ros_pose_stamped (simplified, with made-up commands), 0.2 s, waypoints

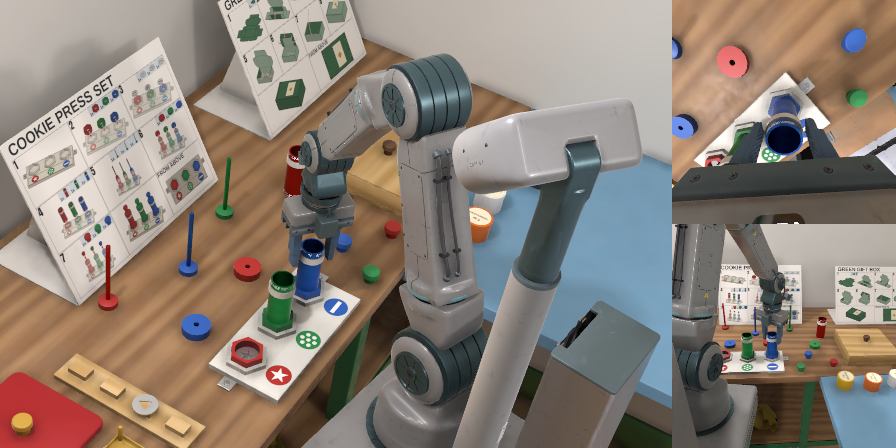R 396 -150 101, 0 0 -100, -49 -87 0, 53. Base. Camera -344 1019 1367, 39 -65 -65, -78 -61 13
pose: {position: {x: 0.3960, y: -0.1505, z: 0.1014}, orientation: {x: 0.968, y: -0.251, z: 0.000, w: 0.001}}
gripper: {position: 0.0534}
base: {forward: 0.0000, left: 0.0000, turn_left: 0.000}

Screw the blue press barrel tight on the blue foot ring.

pose: {position: {x: 0.3963, y: -0.1505, z: 0.1015}, orientation: {x: 0.999, y: -0.040, z: 0.000, w: 0.001}}
